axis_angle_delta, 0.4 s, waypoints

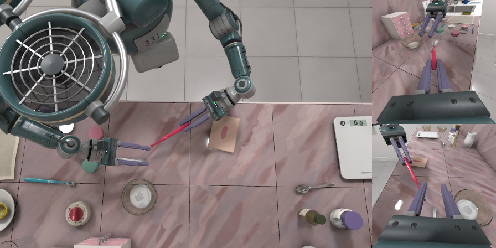R 333 -252 108, 64 59 -49, 66 -75 -3, 38. L 349 -92 100, -25 -89 -39, -96 27 0, 13. Camera 513 -226 1012, -18 15 -97, 70 72 -2

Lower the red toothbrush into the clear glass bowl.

right position: 1.0 -3.9 -0.3; rotation: 0.03 0.09 -1.00 25.3
left position: 0.0 0.0 0.0; rotation: -0.08 -0.36 0.93 0.1; gripper: 0.8
